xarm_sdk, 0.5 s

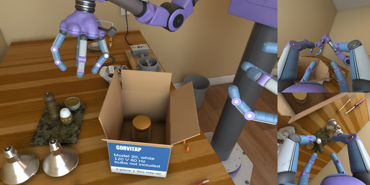R 798 -273 292, 33 10 -94, 86 -44 26, 79, tips 0 -49 179, 50 0 179, 0 49 179, -49 0 179. L 597 179 428, 31 -90 31, -49 13 86, 88, tips 0 53 179, 54 0 179, 0 -54 179, -54 0 179. Camera 1028 312 678, -50 -59 -64, -77 64 1
right.set_servo_cartesian([798.5, -272.6, 291.7, 164.8, -13.3, 66.7])
right.set_gripper_position(344)
right.move_thumb(0.0, -49.4, 178.9)
right.move_index(49.7, -0.3, 178.8)
right.move_middle(-0.2, 49.3, 178.7)
right.move_ring(-49.3, 0.1, 178.7)
left.set_servo_cartesian([597.4, 178.9, 428.0, 70.4, -23.7, 27.1])
left.set_gripper_position(383)
left.move_thumb(0.0, 53.5, 178.7)
left.move_index(53.9, 0.0, 178.9)
left.move_middle(0.0, -54.2, 179.0)
left.move_ring(-53.5, 0.0, 179.0)

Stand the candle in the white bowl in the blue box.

right.set_servo_cartesian([808.7, -388.3, 229.6, 165.2, -5.8, 66.1])
right.move_thumb(0.0, -50.0, 178.9)
right.move_index(49.9, -0.4, 178.8)
right.move_middle(-0.2, 49.4, 178.4)
right.move_ring(-49.2, 0.1, 178.7)
left.set_servo_cartesian([597.4, 178.8, 428.0, 70.4, -23.7, 27.1])
left.set_gripper_position(384)
left.move_index(53.8, 0.0, 178.9)
left.move_middle(0.0, -54.2, 179.2)
left.move_ring(-53.4, -0.1, 179.1)
